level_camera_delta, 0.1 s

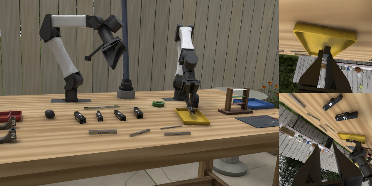R -116 151 1220, 48 66 -58, 28 51 81, 32. L 251 319 1232, 4 74 -67, 100 -2 4, 12. Camera 360, 1 21 98, 100 -5 0

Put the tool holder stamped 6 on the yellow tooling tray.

R500500500500500500499 L501514500501496501490
